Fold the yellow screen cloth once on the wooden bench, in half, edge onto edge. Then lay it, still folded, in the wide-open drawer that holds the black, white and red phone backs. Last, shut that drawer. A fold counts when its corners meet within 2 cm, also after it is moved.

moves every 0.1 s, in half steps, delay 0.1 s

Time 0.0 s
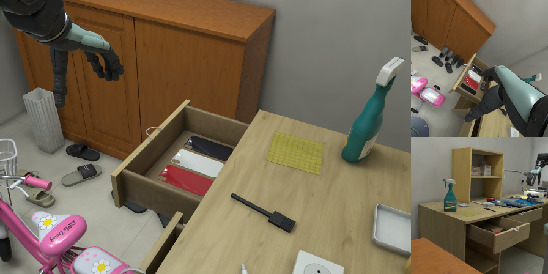C538 R452585386500600500542500591096t515488623i521606624m504606625r487607622l472604602e404548273

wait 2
Ri501500500r500489501l500498501
Ri502500500m501500500r500458494l502476507
Rm502500500r502437467l506446496
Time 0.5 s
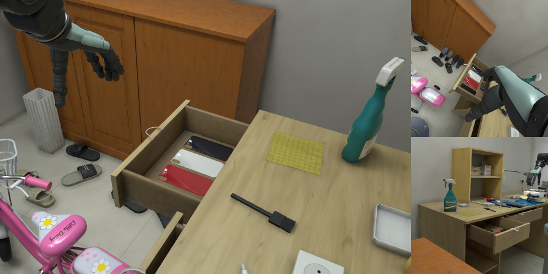C538 R452585386500600500542500591096t515488623i521606624m504606625r487604622l472604603e404548273

Rm502500500r503449447l507439468
Ri501500500r502476456l505461455
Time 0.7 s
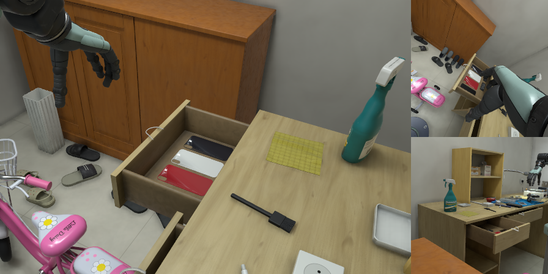C538 R452585386500600500542500591096t515488623i523605624m505606625r488551603l476563606e404548273

Rr501496479l501489465
Rl500501483
